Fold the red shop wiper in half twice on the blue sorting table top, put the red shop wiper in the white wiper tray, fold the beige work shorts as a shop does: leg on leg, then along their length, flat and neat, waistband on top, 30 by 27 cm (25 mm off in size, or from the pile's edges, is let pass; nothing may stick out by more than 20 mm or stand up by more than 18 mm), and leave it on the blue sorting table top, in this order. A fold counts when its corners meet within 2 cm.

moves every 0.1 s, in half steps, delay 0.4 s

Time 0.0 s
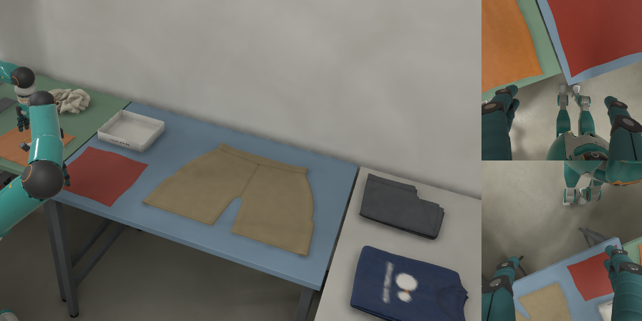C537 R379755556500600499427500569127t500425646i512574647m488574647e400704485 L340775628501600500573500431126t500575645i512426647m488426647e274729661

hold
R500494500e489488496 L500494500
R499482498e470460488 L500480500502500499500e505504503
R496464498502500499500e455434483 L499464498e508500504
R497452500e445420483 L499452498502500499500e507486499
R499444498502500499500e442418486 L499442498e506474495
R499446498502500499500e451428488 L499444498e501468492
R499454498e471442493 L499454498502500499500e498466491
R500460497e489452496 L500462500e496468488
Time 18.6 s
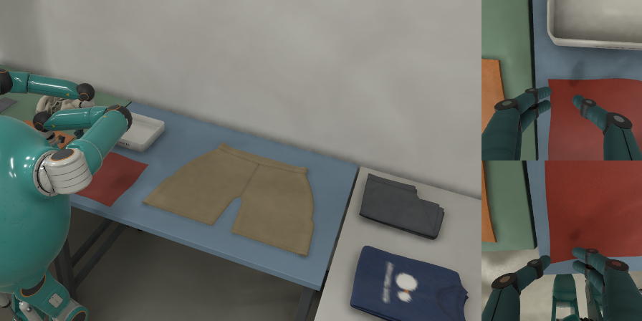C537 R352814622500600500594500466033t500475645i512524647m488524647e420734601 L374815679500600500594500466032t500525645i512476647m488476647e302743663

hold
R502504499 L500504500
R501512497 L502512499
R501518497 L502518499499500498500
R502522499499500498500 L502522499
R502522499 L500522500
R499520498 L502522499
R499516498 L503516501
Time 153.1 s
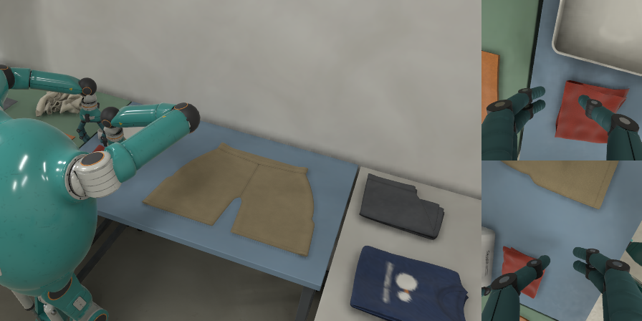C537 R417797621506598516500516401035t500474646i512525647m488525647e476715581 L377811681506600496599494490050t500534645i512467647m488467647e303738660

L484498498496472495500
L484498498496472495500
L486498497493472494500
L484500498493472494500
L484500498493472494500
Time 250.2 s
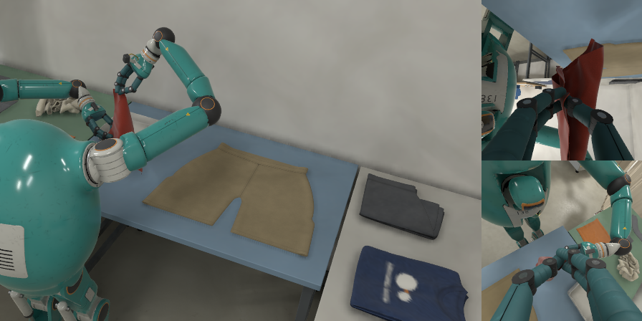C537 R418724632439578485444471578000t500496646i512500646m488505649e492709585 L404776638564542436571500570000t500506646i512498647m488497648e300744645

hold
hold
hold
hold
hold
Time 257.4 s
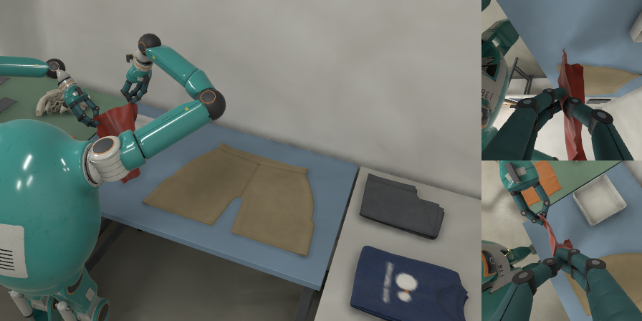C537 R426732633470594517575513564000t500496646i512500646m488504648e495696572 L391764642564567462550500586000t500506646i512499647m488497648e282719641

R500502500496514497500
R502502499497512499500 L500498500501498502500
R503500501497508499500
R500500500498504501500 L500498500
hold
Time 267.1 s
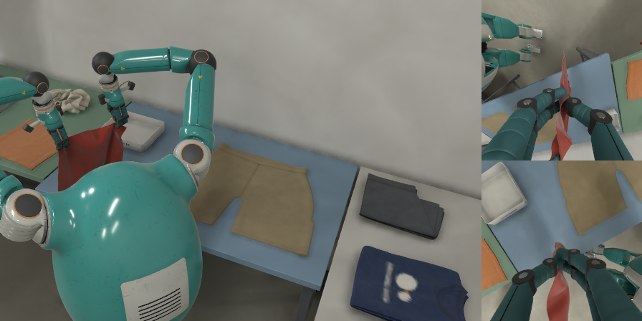C537 R419746615513598512568500427000t500496646i512500646m488504648e486684611 L379746579515598514432500573000t500505646i512499647m488497648e328683510

R523502522504484501500 L545502501499484504500
R524502525504484500500 L549502502499482504500
R524502525504484500500 L551502503500482504500
R524502525504482501500 L549502502500484504500
R524502525504482501500 L548502500501484503500
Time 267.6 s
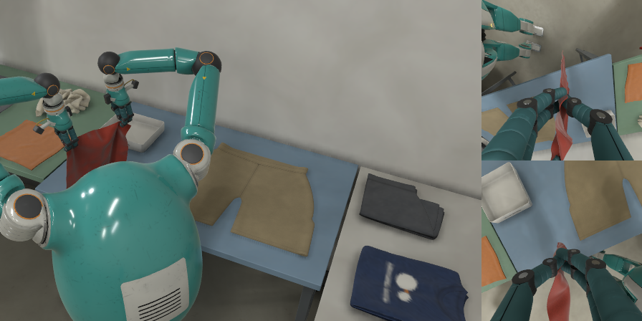C537 R423746619510598516576503435000t500496646i512500646m488504648e493686611 L388746580510598515424498565000t500505646i512499647m488497648e335679515

R523502524504484501500 L549502500501482503500
R523502524504484501500 L549502502499482504500
R524502525504482500500 L549502502499482504500
R524502525504482500500 L549502502500484504500
R521502522504486501500 L542502502501486503500
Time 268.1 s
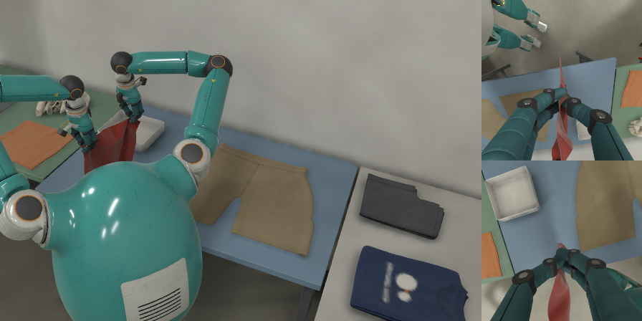C537 R430747626506598521585506448000t500496646i512500646m488504648e501688611 L402747580504599516415495552000t500505646i512499647m488497648e346674522

R517502517504488501500 L536502502499486502500
R512502513502490501500 L526500500499490502500
R509500510502494501500 L517500500502494501500
L509500499500496500500
L503500499
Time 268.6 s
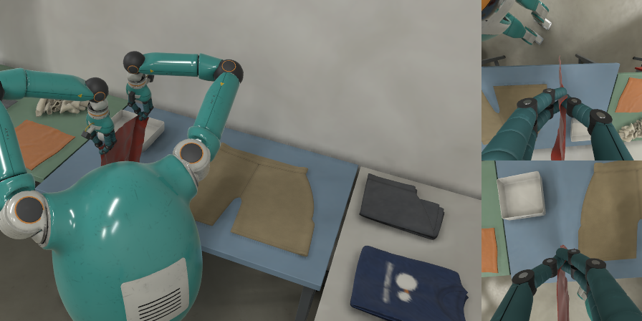C537 R436747633501597525592508463000t500496646i512500646m488504648e509691610 L415748581498599516407492537000t500505646i512499647m488497648e359670528

L500500500
hold
hold
E500503
E500520
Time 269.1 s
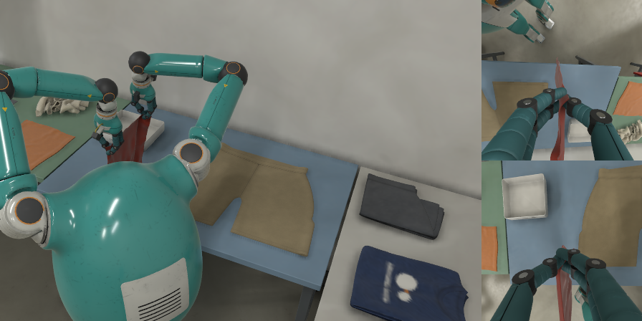C537 R437747634500597526593509465000t500496646i512500646m488504648e511691610 L418748581497599516406491534000t500505646i512499647m488497648e362670529

E500544
E500563
E500562
E500542
hold
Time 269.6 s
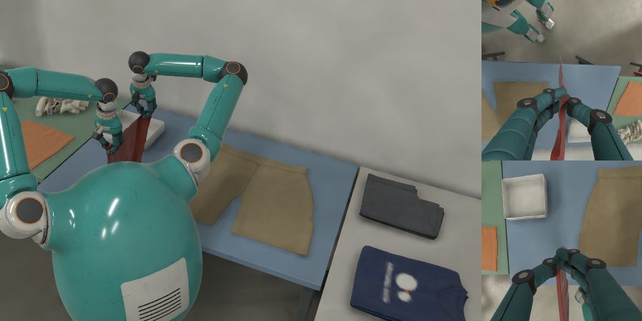C537 R437747634500597526593509465000t500496646i512500646m488504648e511691610 L418748581497599516406492534000t500505646i512499647m488497648e362670529

hold
hold
hold
hold
hold
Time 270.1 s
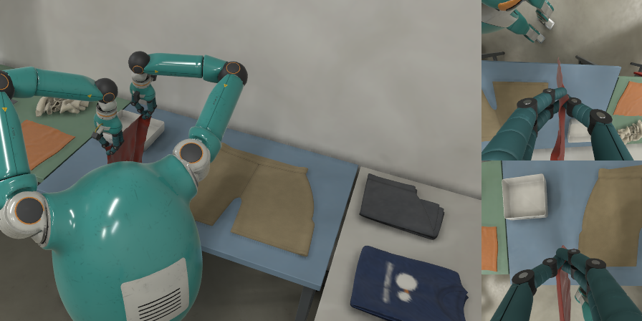C537 R437747634500597526593509465000t500496646i512500646m488504648e511691610 L418748581497599516406492534000t500505646i512499647m488497648e362670529

hold
hold
hold
hold
hold
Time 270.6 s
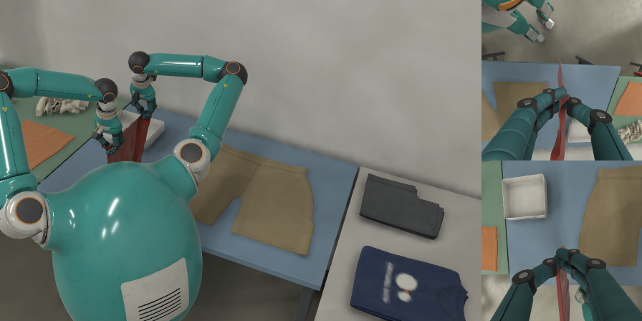C537 R437747634500597526593509465000t500496646i512500646m488504648e511691610 L418748581497599516406492534000t500505646i512499647m488497648e362670529

hold
hold
hold
hold
hold
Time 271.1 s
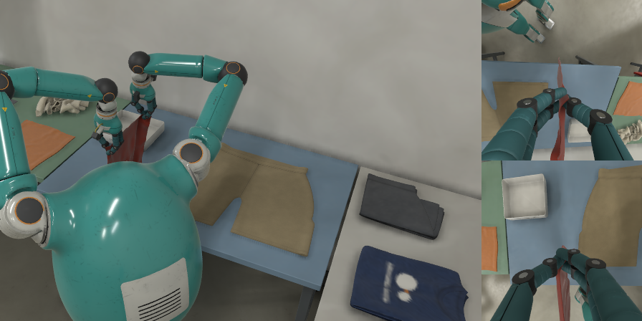C537 R437747634500597526593509465000t500496646i512500646m488504648e511691610 L418748581497599516406492534000t500505646i512499647m488497648e362670529

hold
R503502499 L503502497
R506502496 L504506495
R507502492498498499500 L507508494
R507504492 L507510492
R508504490 L507512492
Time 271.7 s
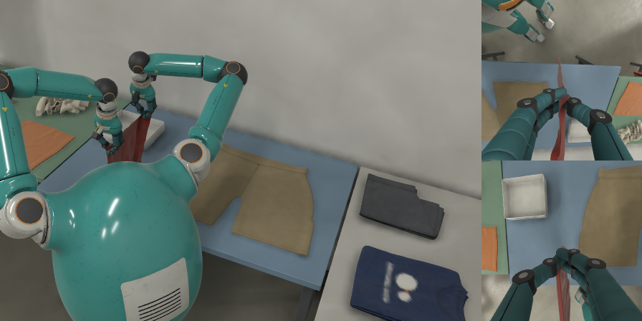C537 R437748634500597526593509465000t500496646i512500646m488504648e511691610 L418748581497599516406492534000t500505646i512499647m488497648e362670529

R508504490 L507514492
R506506491 L505514493502500501500
R502508494 L504514495
R497510497e496494499 L499516497
R492510499 L493516501
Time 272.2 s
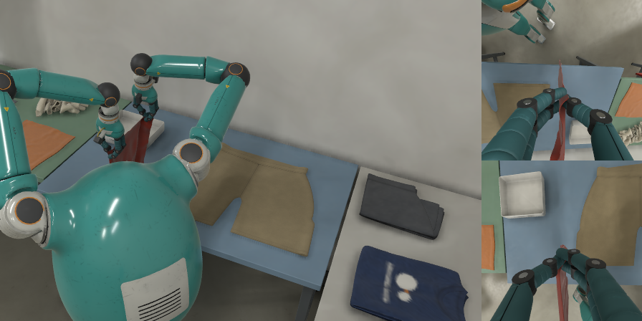C537 R440748632500597525594509466000t500496646i512500646m488504648e514692609 L420751579497599516406492534000t500505646i512499647m488497648e363670529

R484512502 L485516505
R477516508 L479516509
R471518512 L472516510
R469518513 L467516513
R469516513 L467514513
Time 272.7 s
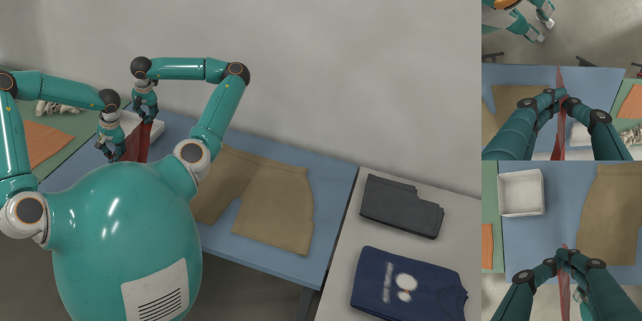C537 R438751631500597525594508466000t500496646i512500646m488504648e512691609 L419755579496599517406491534000t500505646i512499647m488497648e363671530

R470516511 L470514511
R470516510 L472514510
R472514510 L472512510e486508498
R471512512 L470512511e486506497
R470512511 L470512511
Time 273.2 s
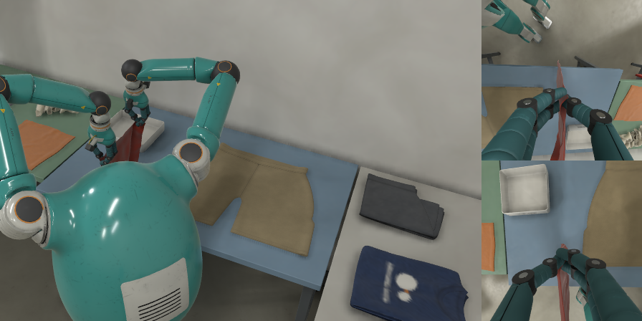C537 R430756635501597525594508466000t500496646i512500646m488504648e503692613 L410759582497599516406491534000t500505646i512499647m488497648e357674530

R470512510 L472512510
R470512510 L472512510
R472512510 L471512512
R472512510 L471512512
R472512510 L472512510
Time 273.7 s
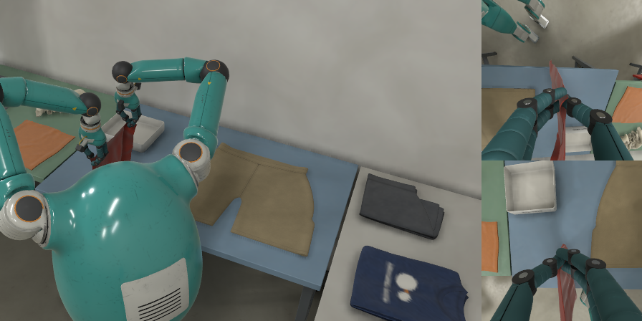C537 R422760637501597525594508466000t500496646i512500646m488504648e495694615 L402763585496599516406491534000t500505646i512499647m488497648e353676530

R470512511 L470512510
R471514512 L470514510
R472514510 L472516510
R473516508 L474516511
R473516508 L474514511
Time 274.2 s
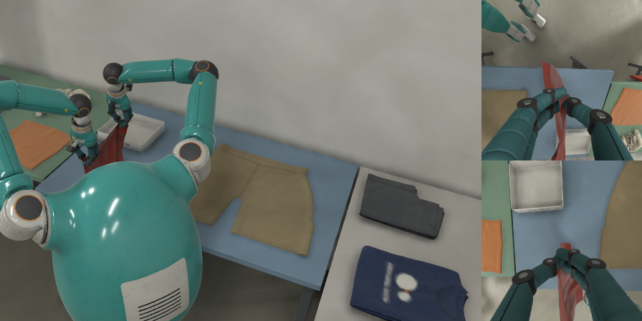C537 R414763640501597525594508466000t500496646i512500646m488504648e486696617 L394766588496599517406491534000t500505646i512499647m488497648e348680529

R474518511 L472516510
R474518511 L473518508
R475518509 L475520509
R475518509 L477518510
R475520509 L477518510
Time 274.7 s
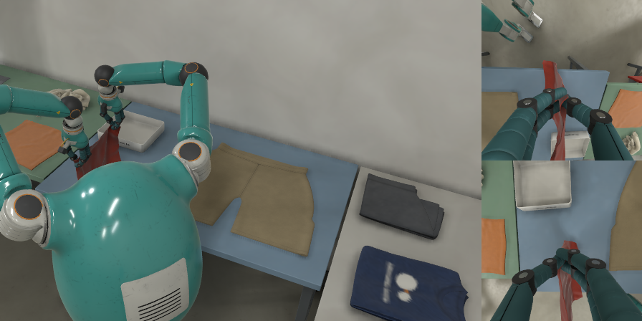C537 R406768643500597525594508466000t500496646i512500646m488504648e478699617 L386771591496599516406491534000t500505646i512499647m488497648e344683529

R475520509 L475520509
R475520509 L475520509
R475520509 L475520509
R477520508e473506498 L477520508
R480520507e475506497 L479520509
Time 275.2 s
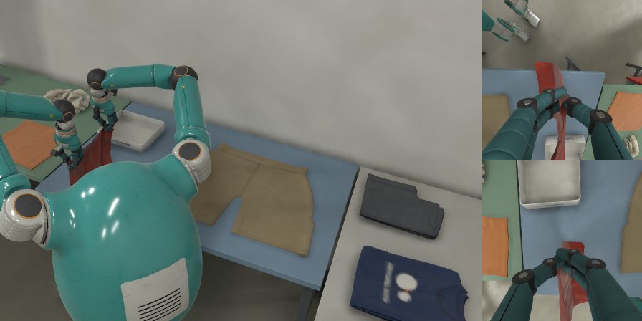C537 R399773646501597525594508466000t500496646i512500646m488504648e471703618 L379776593496599516406491534000t500505646i512499647m488497648e341688529

R480516507e477512497 L482518508
R483514506 L482514508
R485518505 L483518504
R485516505 L485516505
R487512506 L487512506
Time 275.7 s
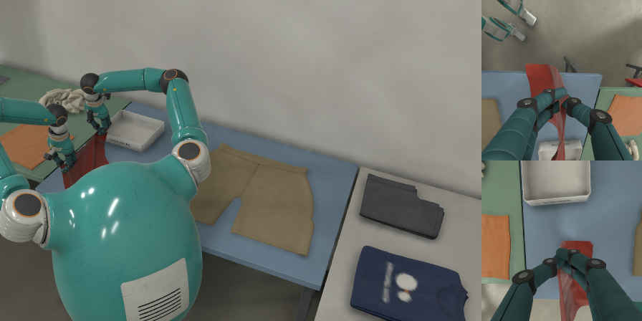C537 R393778648500597525594508466000t500496646i512500646m488504648e464706617 L373781596496599517406491534000t500505646i512499647m488497648e338692530

R490512504 L490512504
R490510504 L492510503
R490508503 L492508503
R495506502 L493506501
R496506500 L495506502
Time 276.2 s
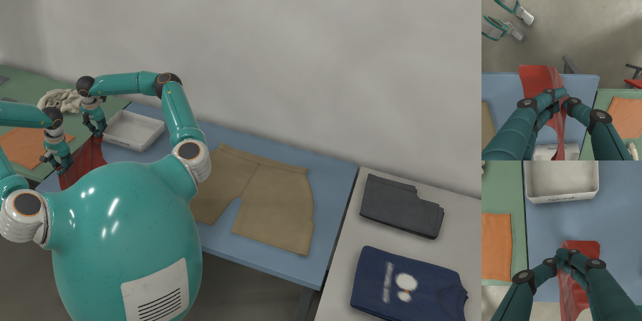C537 R389782649500597525594508466000t500496646i512500646m488504648e459710616 L369785597496599516406491534000t500505646i512499647m488497648e337695530

R497504501
hold
hold
hold
hold
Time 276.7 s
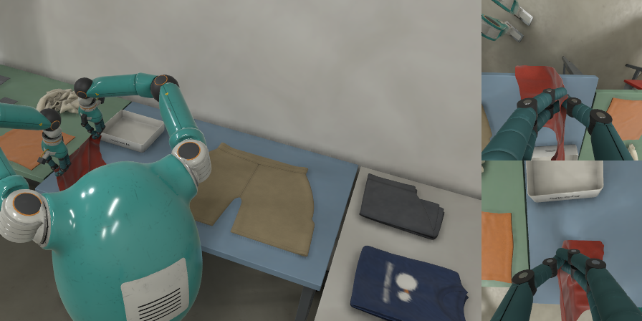C537 R387784650500597525594508466000t500496646i512500646m488504648e457711616 L368787598496599516406491534000t500505646i512499647m488497648e336696530

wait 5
R503498499 L503498499
R505494498 L505496498
R510490497 L507492499
R512486496 L510490497
R515484495 L512488496
R517482494 L514486497
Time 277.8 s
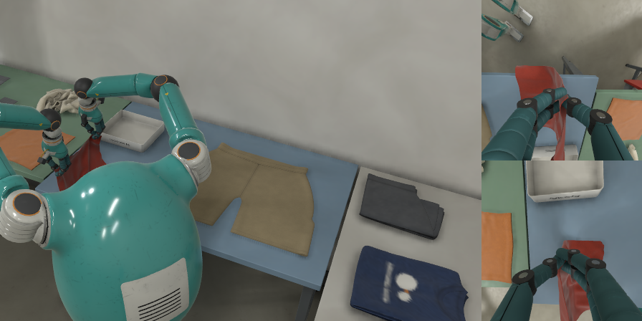C537 R387784650500597525594508466000t500496646i512500646m488504648e458711616 L368787598496599516406491534000t500505646i512499647m488497648e337696530

R519478495 L515482495499500497500
R522474494 L517482496
R524474494501500498500 L517482496
R525474493 L519482495
R523474492 L519480497e513480501
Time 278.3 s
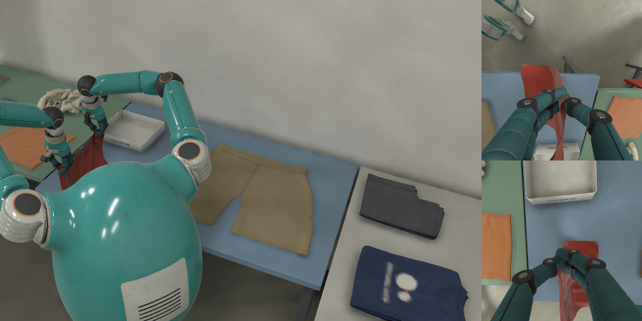C537 R392779648500597525594509466000t500496646i512500646m488504648e463707617 L372783597497599516406491534000t500505646i512499647m488497648e338694530

R522474494 L519480497
R524476494 L519482495
R522472494 L519480495
R523474492 L519480495
R523474492 L519480497
